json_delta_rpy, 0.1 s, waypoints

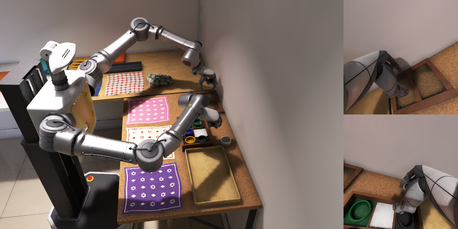R 724 95 868, 2 28 -96, 100 -3 1, 41, tips 12 11 134, 17 90 136, 7 47 80, -11 43 71. L 715 396 887, -1 0 -100, -97 -25 1, 36, tips 13 -15 134, 16 -86 135, 7 -47 80, -11 -44 71. Base. Camera 641 -988 1805, -8 78 -63, 100 8 -4

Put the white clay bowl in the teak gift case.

{"right": {"position": {"x": 23.5, "y": -12.6, "z": 0.1}, "rotation": {"roll": -0.1, "pitch": 0.0, "yaw": -9.6}, "grip": 0.39, "thumb": {"thumb_x": 0.5, "thumb_y": -0.1, "thumb_z": 0.0}, "index": {"index_x": 0.0, "index_y": -0.3, "index_z": 0.0}, "middle": {"middle_x": 0.0, "middle_y": 0.0, "middle_z": -1.5}, "ring": {"ring_x": 0.0, "ring_y": 0.4, "ring_z": -0.5}}, "left": {"position": {"x": 0.1, "y": 0.8, "z": 0.1}, "rotation": {"roll": 0.2, "pitch": -0.2, "yaw": 0.0}, "grip": 0.35, "thumb": {"thumb_x": 0.7, "thumb_y": 0.0, "thumb_z": 0.1}, "index": {"index_x": 0.0, "index_y": -0.2, "index_z": 0.0}, "middle": {"middle_x": 0.0, "middle_y": 0.0, "middle_z": 0.1}, "ring": {"ring_x": 0.0, "ring_y": 0.2, "ring_z": -0.4}}}
